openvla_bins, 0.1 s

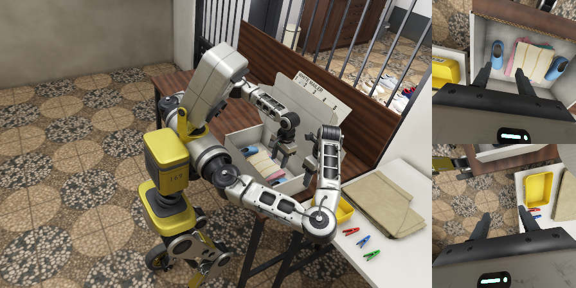R 347 126 1095, -2 74 68, 85 -35 40, 60. L 266 72 1307, -8 76 64, -50 -59 64, 52. Base. Camera 1824, 8 -76 -64

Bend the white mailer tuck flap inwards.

128 128 128 128 128 128 140 126 123 128 128 128 128 119 128 128 128
